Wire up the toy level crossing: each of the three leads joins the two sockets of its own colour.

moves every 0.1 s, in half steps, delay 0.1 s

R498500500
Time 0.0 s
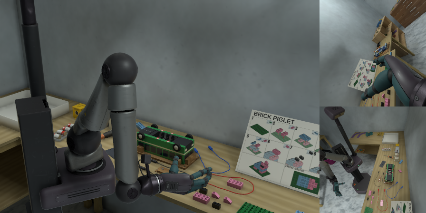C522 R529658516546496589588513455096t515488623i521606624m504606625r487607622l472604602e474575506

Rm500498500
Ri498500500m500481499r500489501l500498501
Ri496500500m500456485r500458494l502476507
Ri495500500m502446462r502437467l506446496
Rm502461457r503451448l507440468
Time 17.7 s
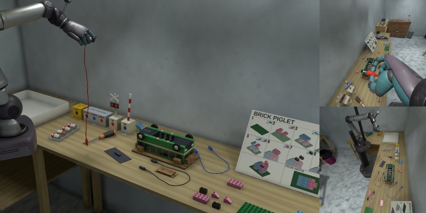C522 R418594680532579553583503444002t517534607i522556608m506545562r490543555l478542550e325562594

B492512501
Rt504512494
hold
hold
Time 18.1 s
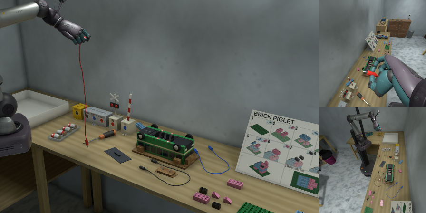C522 R413594682532579553583503445002t518534607i522556608m506545562r490543555l478542550e322562596

hold
hold
hold
hold
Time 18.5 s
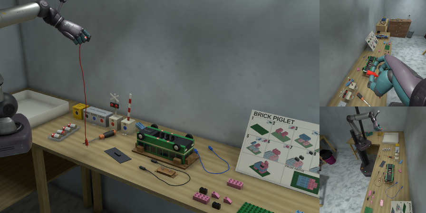C522 R414594682532579553583503445002t519534607i522556608m506545562r490543555l478542550e323562596

hold
hold
hold
R500500500
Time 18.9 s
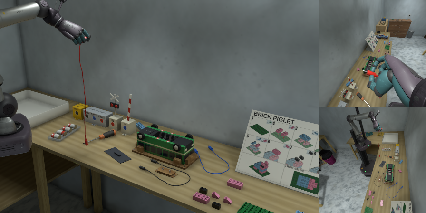C522 R414594682532579553583503445002t519534607i522556608m506545562r490543555l478542550e322562596

R500502502
R499508508
R499512514
R498520524
R497524532
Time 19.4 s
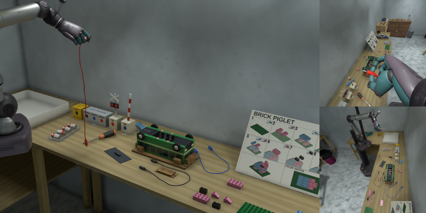C522 R413595685532579553583503445002t519534607i522556608m506545562r490543555l478542550e324562598

R496532542
R495538550
R495548556
R492556562
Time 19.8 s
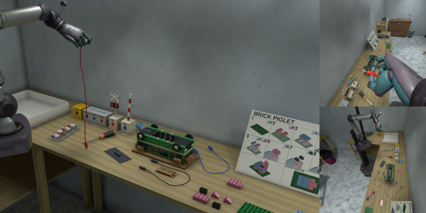C522 R413601692532579553583503445002t519534607i522556608m506545562r490543555l478542550e328560602

R492568566
R489576569
R489588573500500502500
R489598573498500502500
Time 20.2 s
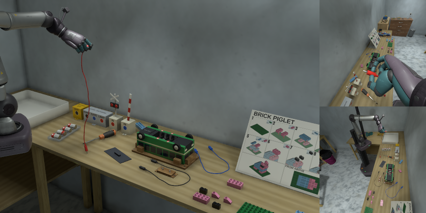C522 R411613703532579552583503444002t519534607i522556608m506545562r490543555l478542550e336559610

R489608573496500504500
R489614571494500503500t503513493
R488620565493500505500
R488624559491500505500
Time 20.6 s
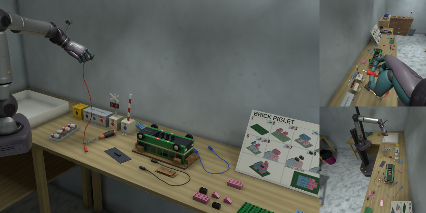C522 R410628714531581550583503444002t519534607i522556608m506545562r490543555l478542550e346560623

R487628551491498505500
R490632545491498505500
R490636539491500507500
R491640535491500507500
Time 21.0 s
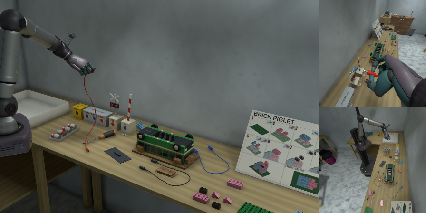C522 R408651723527584546583503444002t519534606i522556608m506545562r490543555l478542550e355564638

R491642531491500507500
R489644529491500507500
R489642527491500507500
R489642527489500505500
